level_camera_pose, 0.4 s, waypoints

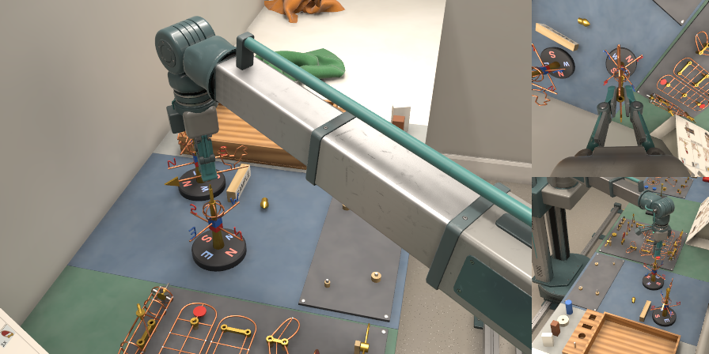R -133 594 812, 2 100 1, 28 0 -96, 12. Base. Camera 784, -3 61 80, 100 5 0
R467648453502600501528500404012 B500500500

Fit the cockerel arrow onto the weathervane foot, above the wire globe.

R468651453503600501527500404000
